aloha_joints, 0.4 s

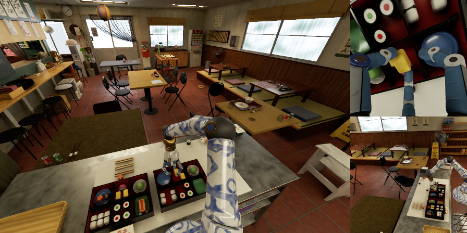R joints 34 48 45 97 -33 70 -11, 472 -23 904, -32 -1 -95, 78 57 -27, 43, tips 0 -30 146, 24 14 145, -27 16 146. Torso joints 553. Base. Camera 24 122 1598, 79 -27 -55, -32 -95 0
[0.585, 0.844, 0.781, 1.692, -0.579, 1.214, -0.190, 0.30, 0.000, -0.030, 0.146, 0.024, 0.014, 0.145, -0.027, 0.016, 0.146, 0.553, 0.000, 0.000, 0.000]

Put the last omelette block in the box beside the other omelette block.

[0.573, 0.857, 0.770, 1.683, -0.585, 1.217, -0.185, 0.20, 0.000, -0.028, 0.146, 0.024, 0.014, 0.145, -0.024, 0.012, 0.145, 0.553, 0.000, 0.000, 0.000]
